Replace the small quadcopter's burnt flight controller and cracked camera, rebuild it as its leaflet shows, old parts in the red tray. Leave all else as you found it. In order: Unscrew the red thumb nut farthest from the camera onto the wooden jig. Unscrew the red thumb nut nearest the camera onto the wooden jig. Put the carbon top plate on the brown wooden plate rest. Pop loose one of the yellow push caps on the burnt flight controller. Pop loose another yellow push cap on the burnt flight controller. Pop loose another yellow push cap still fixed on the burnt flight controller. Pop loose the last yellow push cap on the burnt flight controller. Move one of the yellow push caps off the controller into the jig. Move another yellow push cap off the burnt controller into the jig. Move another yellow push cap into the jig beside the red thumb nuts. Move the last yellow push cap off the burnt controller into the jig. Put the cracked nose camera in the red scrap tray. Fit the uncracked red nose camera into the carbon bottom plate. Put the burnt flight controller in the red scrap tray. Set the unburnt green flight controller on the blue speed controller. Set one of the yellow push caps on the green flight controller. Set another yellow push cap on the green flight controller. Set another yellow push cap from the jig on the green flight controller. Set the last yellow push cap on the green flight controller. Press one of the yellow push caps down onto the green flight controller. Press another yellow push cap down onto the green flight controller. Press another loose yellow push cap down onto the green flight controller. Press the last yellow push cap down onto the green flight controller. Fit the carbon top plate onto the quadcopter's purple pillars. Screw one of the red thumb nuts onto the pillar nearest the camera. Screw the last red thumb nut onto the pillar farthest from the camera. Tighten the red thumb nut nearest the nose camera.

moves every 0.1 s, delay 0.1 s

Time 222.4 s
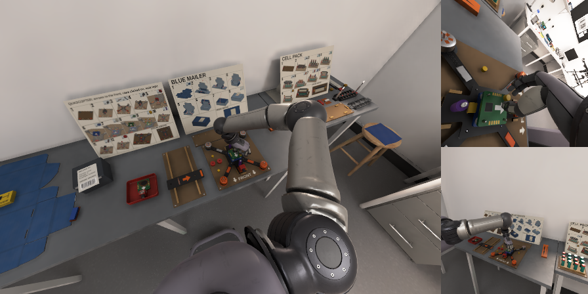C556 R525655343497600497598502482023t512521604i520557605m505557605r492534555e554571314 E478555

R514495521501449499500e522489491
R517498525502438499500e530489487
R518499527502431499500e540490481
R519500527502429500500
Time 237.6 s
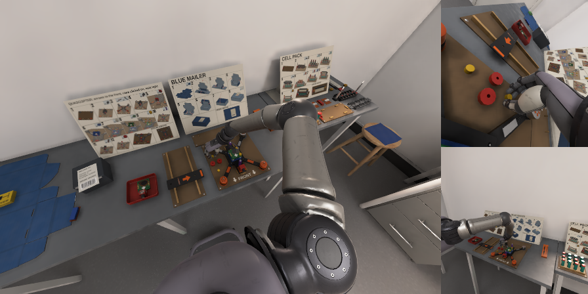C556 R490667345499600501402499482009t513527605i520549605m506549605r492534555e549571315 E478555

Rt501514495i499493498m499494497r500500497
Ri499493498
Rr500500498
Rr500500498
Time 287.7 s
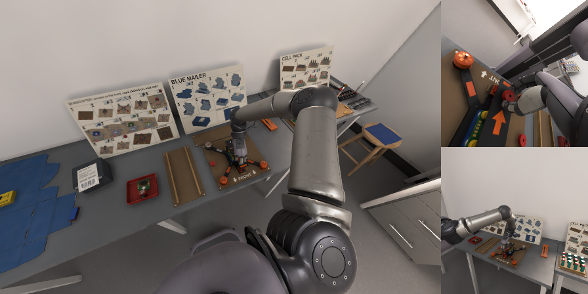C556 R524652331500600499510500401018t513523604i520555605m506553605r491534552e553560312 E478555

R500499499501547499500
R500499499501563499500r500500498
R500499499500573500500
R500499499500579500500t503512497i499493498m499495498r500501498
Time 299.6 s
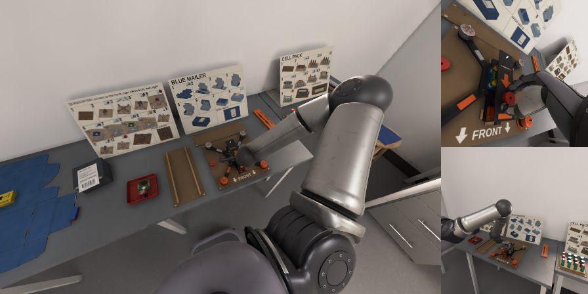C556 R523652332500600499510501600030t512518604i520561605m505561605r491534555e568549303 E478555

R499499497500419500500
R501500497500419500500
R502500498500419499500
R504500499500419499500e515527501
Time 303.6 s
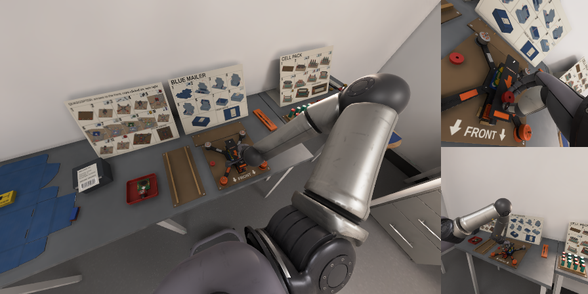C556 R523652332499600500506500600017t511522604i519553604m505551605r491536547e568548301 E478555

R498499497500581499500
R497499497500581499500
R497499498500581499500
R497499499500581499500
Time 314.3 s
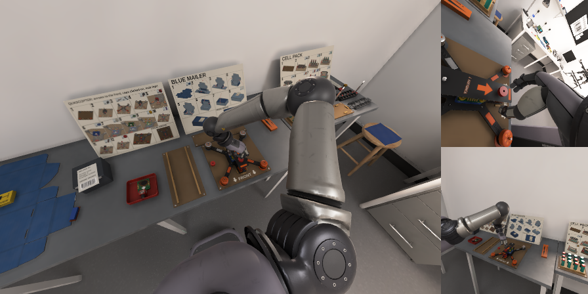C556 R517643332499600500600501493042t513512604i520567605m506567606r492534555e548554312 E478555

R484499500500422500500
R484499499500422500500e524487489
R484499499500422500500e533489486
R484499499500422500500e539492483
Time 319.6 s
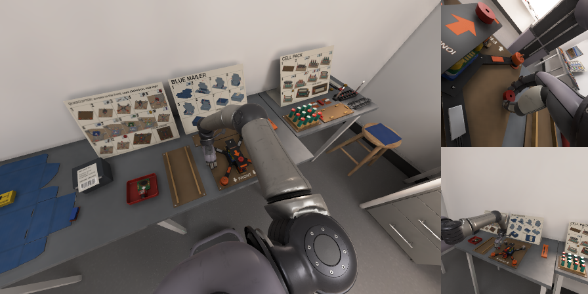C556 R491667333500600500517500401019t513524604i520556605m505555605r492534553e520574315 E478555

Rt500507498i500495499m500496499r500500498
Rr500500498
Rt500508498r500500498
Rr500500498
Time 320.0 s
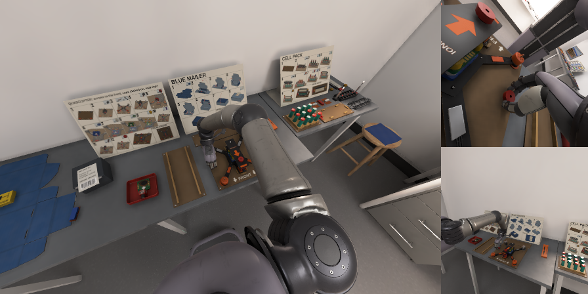C556 R491667333500600500517500401019t513523604i520555605m505555605r492534550e520574315 E478555

R500498499
R500490499r500501498
R500479499
R500465499
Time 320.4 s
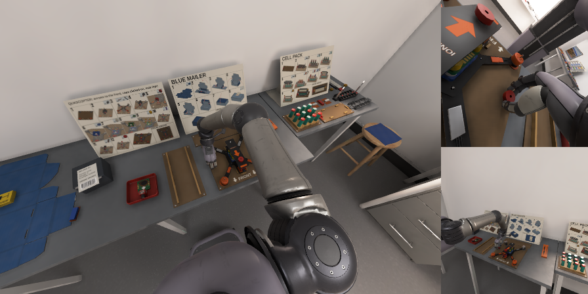C556 R491666333500600500517500401019t513523604i520555605m505555605r492535548e520574315 E478555

R501454501
R510450511t501508498r500501499
R521453524
R535466538
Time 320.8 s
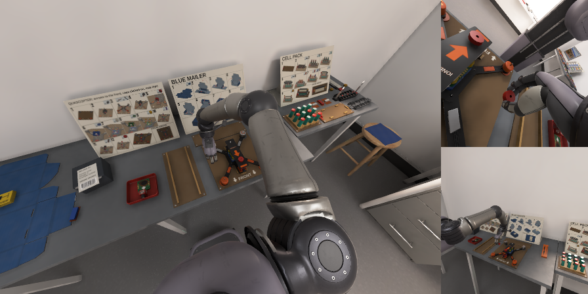C556 R492652335500600501517501401019t513523604i520555605m505555605r492536547e523565315 E478555

R543481548
R545492549t501510498i499495499
R541497545m500495498
R533499536t501512497i499494498
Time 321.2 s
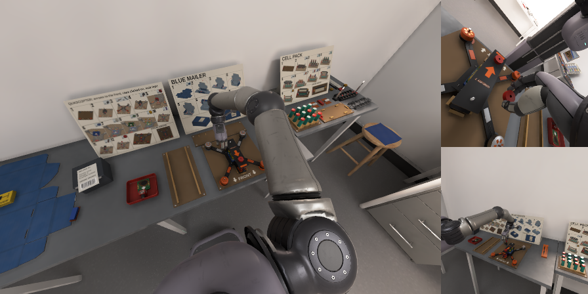C556 R504646349500600500517500401019t513523604i520555605m505555605r492536547e528566315 E478555

R525499527i499493498m500494498
R516500516
Rt501510497i499495498m499495498
Rt501508498i499496499m499496499
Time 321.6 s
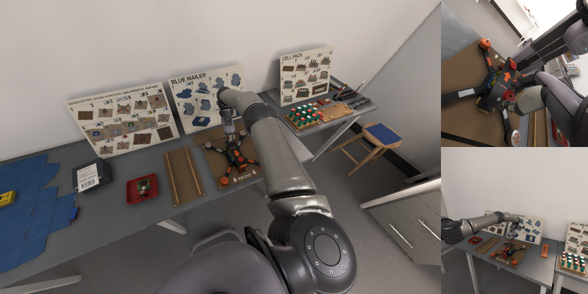C556 R512646358500600500517500401018t513523604i520555605m506554605r492536547e527575316 E478555

hold
Rm500497499
Ri499495499
R499500499
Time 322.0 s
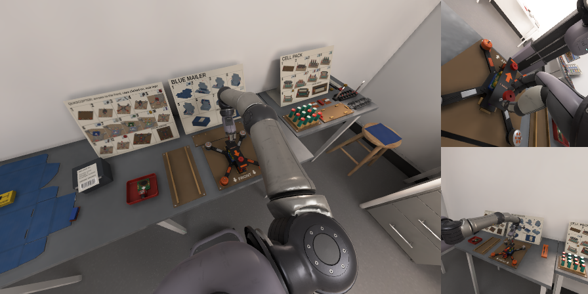C556 R513646358500600500517500401019t513523604i520555605m505554605r492536547e527576316 E478555

R499505499
R498511499
R498514499
R499514499
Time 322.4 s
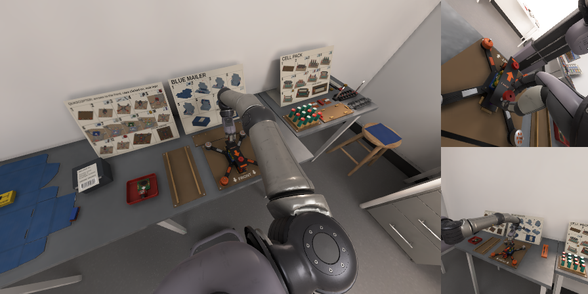C556 R513648358500600500517500401019t513523604i519555605m505555605r492536547e526578316 E478555

hold
R499504499500500501500
hold
R499500499
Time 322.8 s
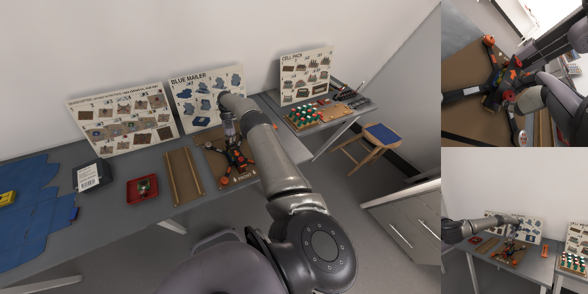C556 R513652359500600500517500401019t513523604i519555605m505555605r492536547e525581316 E478555

Rt499509498m500496499
hold
R499499499500503500500i500494498m500496498
R499499499500513500500m500495498
R499499499500528500500
R500499499501547500500t500510497
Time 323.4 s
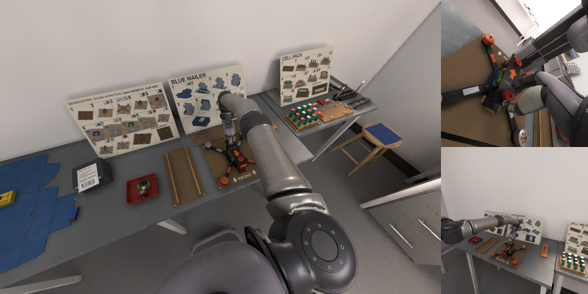C556 R513652358500600500514500401018t513524604i520555605m505554605r492536547e526582316 E478555

R500499498500562500500
R499499498500572500500
R499499498499577500500t502511497i499494498
R499499498499579501500t503512497i498493499m500494498
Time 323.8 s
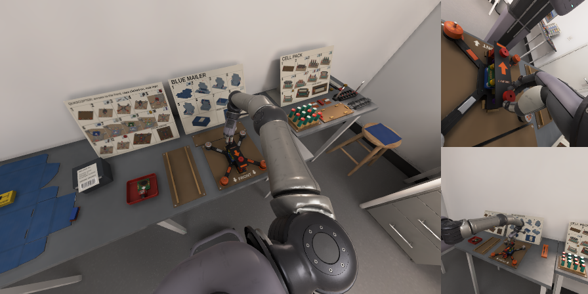C556 R513652359500600501459501409018t511524604i520555605m505555605r492536547e537577317 E478555

R498499498500580501500t503513496i498493498e558457483
R498499498500581501500
R498499498500581501500
R498499498500580502500
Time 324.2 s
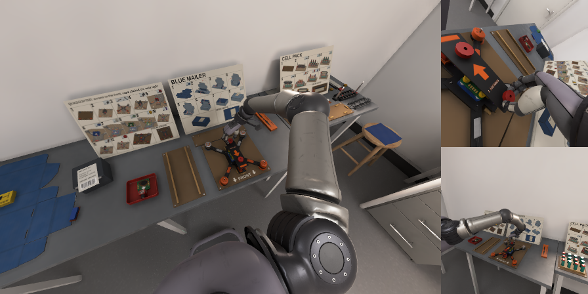C556 R512652359501600501404501471018t513523604i520554605m505553605r492536547e554564313 E478555

R499499499500580501500
R499498499500580501500
R499498499500580500500e488475495
R499498499500580500500
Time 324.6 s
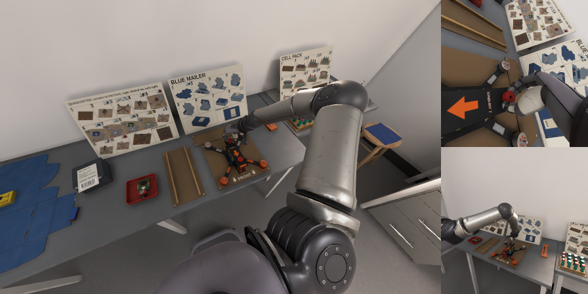C556 R512652359500600500415500553018t512522604i519553605m505553605r492536547e561553307 E478555

R500499499500579499500
R501499499500579499500
R500499499501579498500t504516496i500496499m500497499e450499512
R499499499501579498500
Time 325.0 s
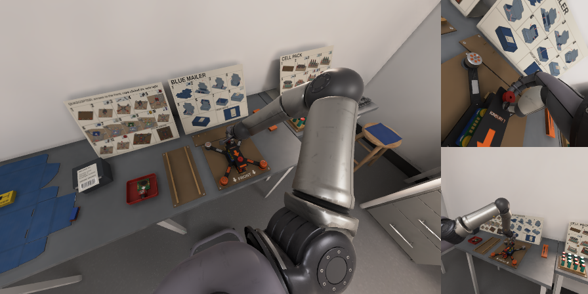C556 R512652359499600499485501599018t511522604i519553605m505553605r492536547e553548308 E478555

R499499499501579498500
R499499500500579499500
R498499499500579500500
R497499499500580500500
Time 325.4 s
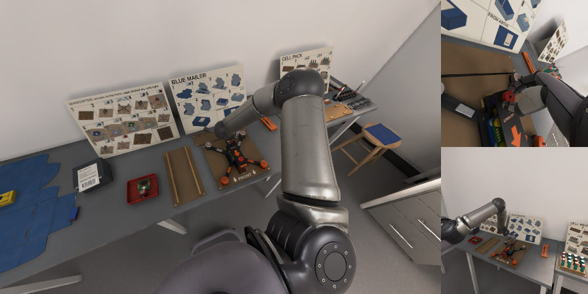C556 R513652359500600500564500577018t512522604i520554605m505553605r492536547e539551312 E478555

R497499499500580500500
R497499499500580500500
R497499499500579500500
R498499499500579501500t505515496i499494499m500495498
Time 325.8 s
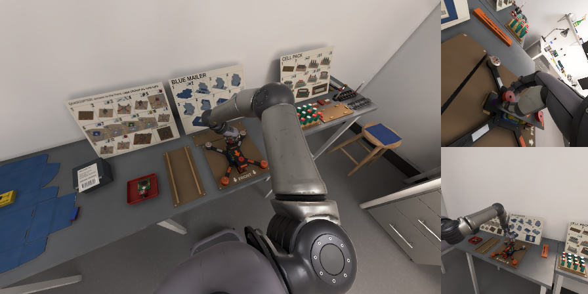C556 R513652359500600501600500502018t512523604i520554605m505554605r492536547e530562315 E478555

R498499499500579501500
R498499499500579501500
R499500499500579501500
R499500499500580500500
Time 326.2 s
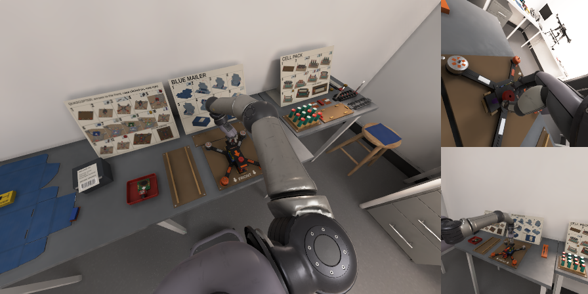C556 R513652358500600500567500426018t514523604i520555606m505554605r492536547e527575316 E478555

R500500499500578500500t501510497i499494498m500496498
R500499499500569500500t500504499i500498499m500499499e541509502
R500499499500555500500t500499500i500501500m500501500
R499499499500525500500t500499500i500503500m500503500
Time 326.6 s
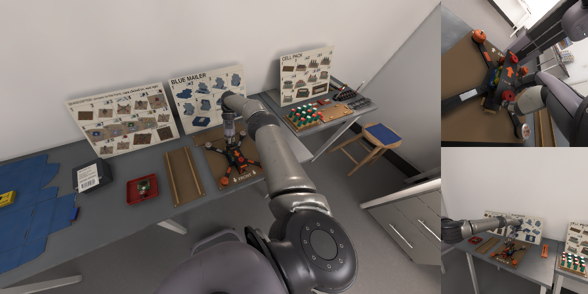C556 R513652358500600500492500400019t513522604i520554605m506554605r492536547e533583316 E478555

R499499500500494500500t501498500i500504501m500504501
R498499500500462501500t501497500i500505500m500505500
R498499500500441500500t500496500i500505500m500505500r500499504
R499499500500429500500t499498500r500498505
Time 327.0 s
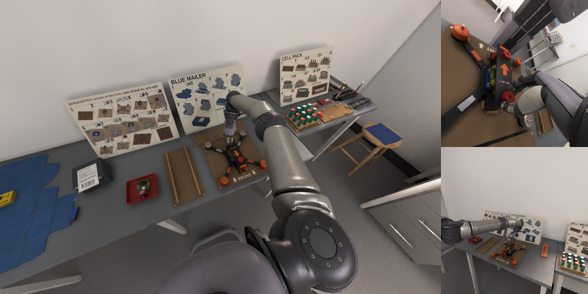C556 R512652358500600500482500402026t514519605i520559606m506558605r492536547e535584316 E478555

R500499499500423500500i500501500r500498506
R500498499500421500500r500499505
R500498499500421500500e503458501
R500498499500421499500r500500502
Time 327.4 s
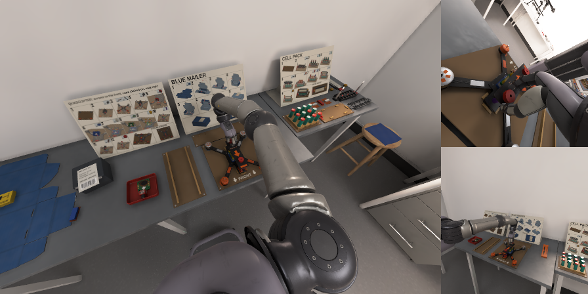C556 R513652358500600500556501417031t513517605i520561606m506561605r492534553e529580316 E478555

R500499499500421499500
R500499498499421499500
R499499498499420500500
R499499498499420500500
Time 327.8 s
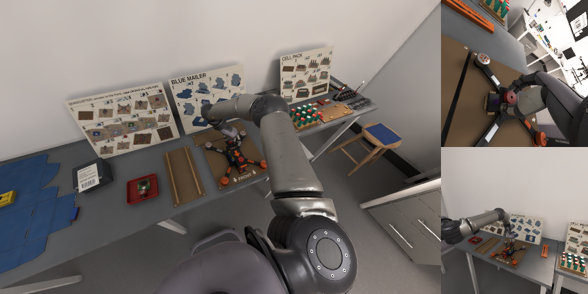C556 R513652359500600501599500488031t513517605i520561606m506561605r492534555e532567316 E478555

R498499497499420500500
R498499497499421500500
R498499496500421500500
R498499496500421500500e549485485
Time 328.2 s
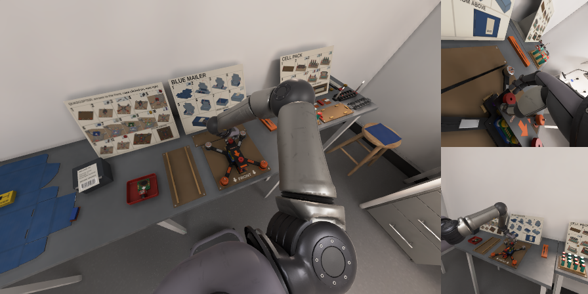C556 R513652359500600500574500567031t513517605i520561606m506561605r492534555e542556313 E478555

R497499496500421500500e550491484
R498500496500421500500e546495484
R498500497500420500500e535496486
R499500497500420500500
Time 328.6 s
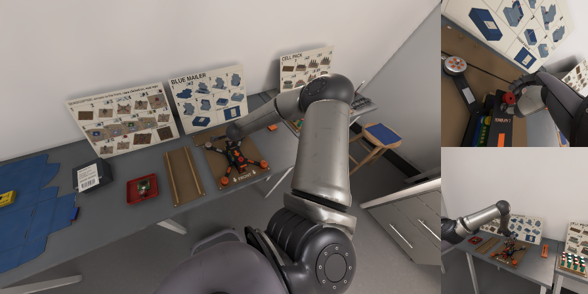C556 R512652359500600500498500600031t513517605i520561606m506561605r492534555e556552309 E478555

R500499498500420500500
R501499499500421500500
R502499499500421500500
R503499499500421500500e483524515
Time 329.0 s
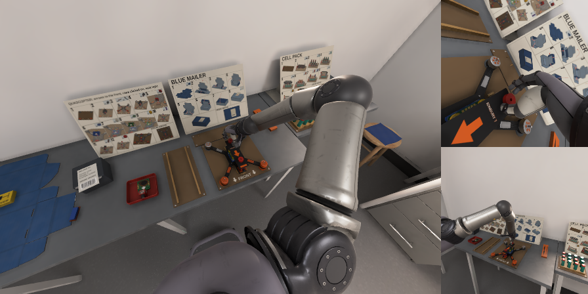C556 R511652358500600500423500564031t513517605i520561606m506561605r492534555e560552307 E478555

R503499500500421500500
R502499500500421500500
R500499500499421499500
R500499499499421499500
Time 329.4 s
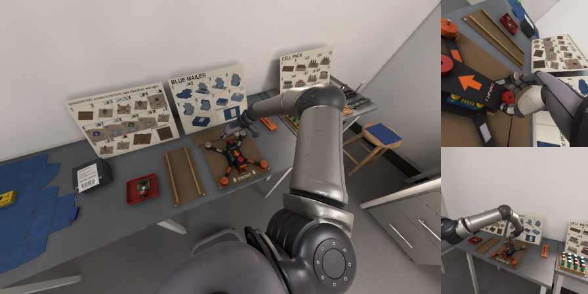C556 R512652359500600501401500484031t513517605i520561606m506561605r492534555e554560312 E478555

R500499498499421499500
R499499498499421500500
R498498497499422500500t500505500i500495500m500496500
R498498497498431500500i500494500m500495500
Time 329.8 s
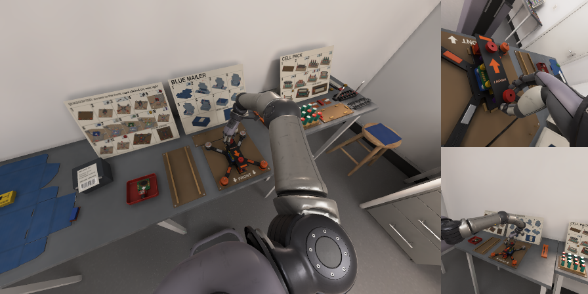C556 R513652359500600501447501415031t513517605i520561606m506561605r492534555e538574316 E478555

R497498497499444499500t500505500i500494500m500495500
R498498498499463499500t500505500i500498500m500495500
Rt500504500m500495500
Rt500500499i499497499m500499500
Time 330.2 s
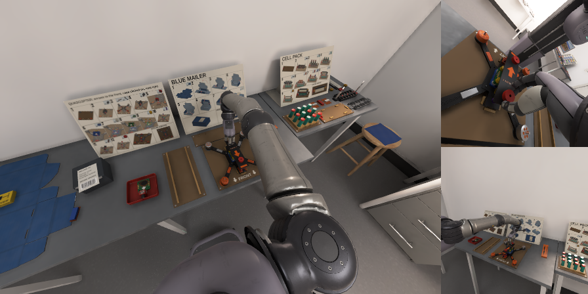C556 R513652358500600500510500400021t513523605i521557606m506556605r492534555e526581316 E478555

Rt500505499i499493499m500498499
Rt500510497i499491498m500496498r500500498
Rt501514496i499490497m500494497
R500499499500502500500t501514496r500500497
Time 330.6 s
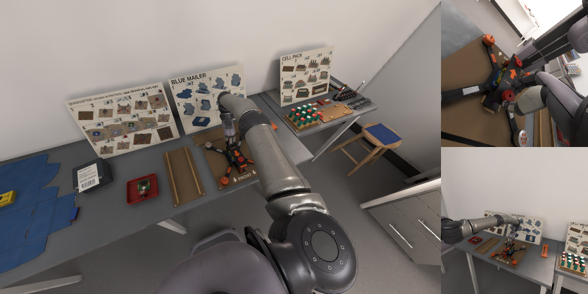C556 R513652358500600500517500401019t513523604i520556606m505555605r492534555e524581316 E478555

R499499499500513500500
R500499499500528500500t500509498i498493498m500497499r500500498
R500499499501547500500t501509498r500500498
R500499499501562500500r500500498
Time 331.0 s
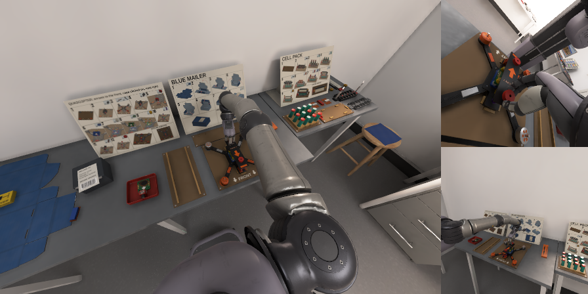C556 R513652358500600500506500400018t512524604i521555606m506554605r492534552e526582316 E478555

R499499499500572500500r500500498
R499499499500577501500t504511497i499493498m499495498r500501498e557459496
R499499499500580501500t504512496i499492498r500501498
R499499498500580501500t504513496i499491498
